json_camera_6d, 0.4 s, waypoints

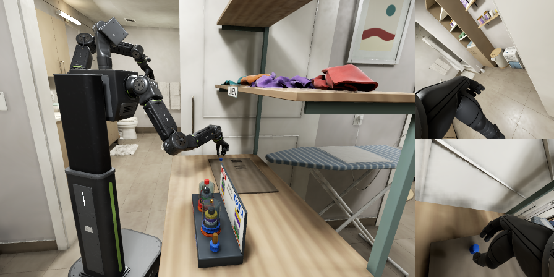R 85 103 1287, -2 96 27, 64 -19 74, 30, tips 13 18 104, 20 60 105, 5 61 105, -8 34 55, -18 33 50. L -406 -400 1394, -2 96 27, -31 25 -92, 81, tips 13 10 103, 18 -89 104, 3 -90 105, -11 -90 102, -24 -88 86. Base. Camera 493, 2 -96 -27
{"right": {"position": [0.085, 0.103, 1.287], "rotation": [-0.765, -0.188, 0.616, 0.644, -0.190, 0.741], "gripper": 0.030, "thumb": [0.013, 0.018, 0.104], "index": [0.020, 0.060, 0.105], "middle": [0.005, 0.061, 0.105], "ring": [-0.008, 0.034, 0.055], "little": [-0.018, 0.033, 0.050]}, "left": {"position": [-0.406, -0.400, 1.394], "rotation": [0.951, 0.105, -0.289, -0.307, 0.249, -0.919], "gripper": 0.081, "thumb": [0.013, 0.010, 0.103], "index": [0.018, -0.089, 0.104], "middle": [0.003, -0.090, 0.105], "ring": [-0.011, -0.090, 0.102], "little": [-0.024, -0.088, 0.086]}, "base": [0.000, 0.000, 0.000]}

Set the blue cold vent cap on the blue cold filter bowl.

{"right": {"position": [0.085, 0.127, 1.294], "rotation": [-0.765, -0.187, 0.616, 0.643, -0.190, 0.742], "gripper": 0.030, "thumb": [0.013, 0.018, 0.104], "index": [0.020, 0.060, 0.105], "middle": [0.005, 0.060, 0.106], "ring": [-0.008, 0.034, 0.055], "little": [-0.018, 0.033, 0.050]}, "left": {"position": [-0.406, -0.400, 1.394], "rotation": [0.951, 0.106, -0.289, -0.307, 0.250, -0.918], "gripper": 0.081, "thumb": [0.013, 0.010, 0.103], "index": [0.018, -0.089, 0.104], "middle": [0.003, -0.090, 0.105], "ring": [-0.011, -0.090, 0.102], "little": [-0.024, -0.088, 0.086]}, "base": [0.000, 0.000, 0.000]}
